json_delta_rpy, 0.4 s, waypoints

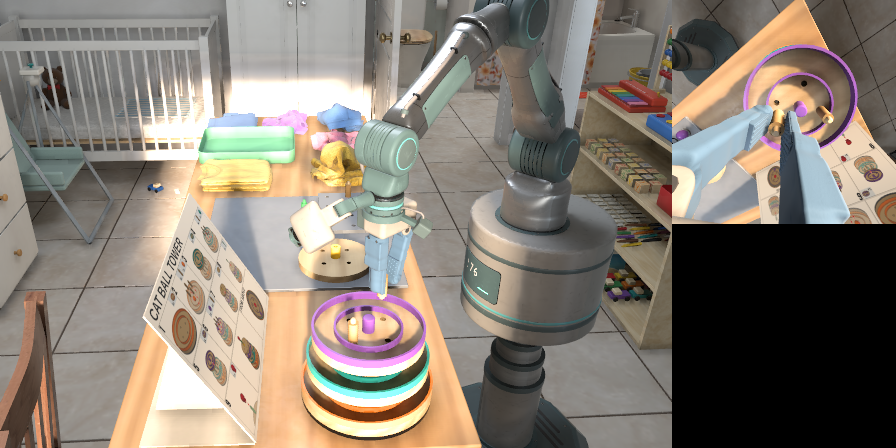R 563 260 221, 0 0 -100, 94 35 0, 16. Base. Camera 977 1077 823, -33 -82 -47, -93 37 1

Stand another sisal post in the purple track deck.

{"arm": {"position": {"x": 13.6, "y": 55.1, "z": -32.4}, "rotation": {"roll": 0.0, "pitch": 0.3, "yaw": 0.1}, "grip": 0.13}, "base": {"forward": 0.5, "left": 0.3, "turn_left": 0.0}}
